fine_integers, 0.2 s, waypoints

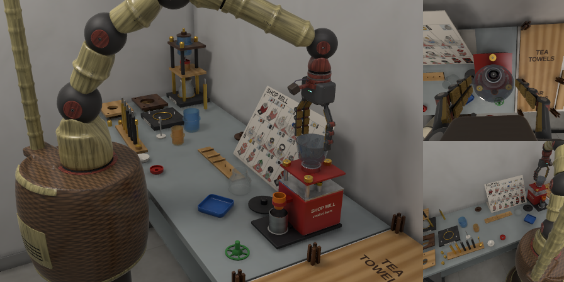R 455 -539 290, 0 1 -100, -34 -94 -1, 106. Camera -686 -1222 907, 65 62 -43, 69 -73 -2
45454,-53858,28965,-30882,5470,-16,10621

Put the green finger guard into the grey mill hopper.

45418,-53799,32225,-30903,5675,73,10621
